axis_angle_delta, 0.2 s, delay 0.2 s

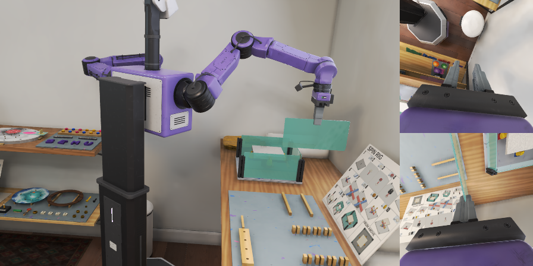R 392 -596 336, 1 0 -100, 83 56 0, 2. L 393 350 293, 0 0 -100, 71 71 0, 33. Base. Camera -941 -1072 666, 75 60 -29, 64 -77 5

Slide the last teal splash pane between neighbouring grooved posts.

right position: 4.6 8.7 0.1; rotation: 0.00 0.01 1.00 22.1; gripper: 0.0
left position: 0.0 0.0 0.0; rotation: -0.91 -0.42 0.04 0.1
base: 0.0 0.0 0.0
